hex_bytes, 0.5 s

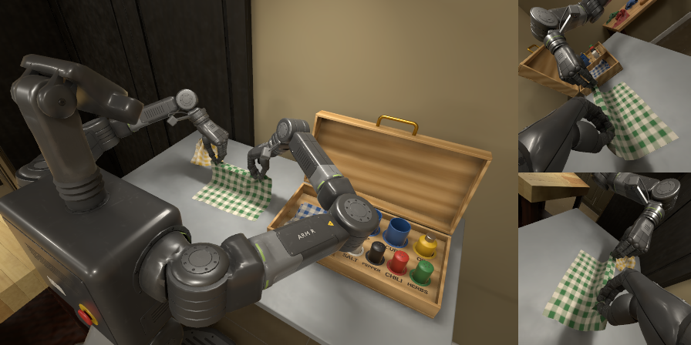R -6 602 754, 0 100 0, -80 0 59, 0, tips 16 43 123, 24 57 125, 6 54 126, -10 43 56, -22 42 51. L -159 602 851, 0 100 0, -87 0 49, 0, tips 17 -41 124, 23 -58 125, 7 -50 127, -10 -43 56, -22 -42 51. Base. Camera 724, -1 62 79, 100 1 0

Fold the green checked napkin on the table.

7D480A82F800800800FFF8008008008008008008008008008008008008008008007D880182F800800800FFF800800800800800800800800800800800800800800800800800800
